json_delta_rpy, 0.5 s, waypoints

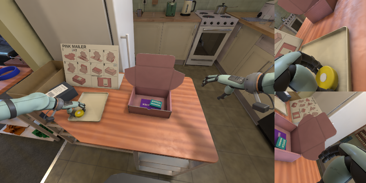R 499 -247 1027, 27 11 -96, 67 69 27, 66, tips 12 0 104, 18 79 105, 3 79 105. L 432 420 819, 0 0 -100, -75 66 0, 43, tips 13 -11 104, 18 -67 105, 3 -65 105. Base. Head 9 38. Camera 155 13 1347, 68 12 -73, 15 -99 -2

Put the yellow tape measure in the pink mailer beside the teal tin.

{"right": {"position": {"x": 0.0, "y": -0.1, "z": 0.0}, "grip": 0.81, "thumb": {"thumb_x": 0.1, "thumb_y": 0.0, "thumb_z": 0.0}, "index": {"index_x": -0.2, "index_y": -0.5, "index_z": -0.1}, "middle": {"middle_x": 0.1, "middle_y": 0.2, "middle_z": 0.0}}, "left": {"position": {"x": 0.1, "y": -0.3, "z": 8.9}, "grip": 0.32, "thumb": {"thumb_x": 1.0, "thumb_y": -16.9, "thumb_z": -2.5}, "index": {"index_x": -0.9, "index_y": 12.0, "index_z": -2.0}, "middle": {"middle_x": 0.1, "middle_y": 7.0, "middle_z": -2.0}}}
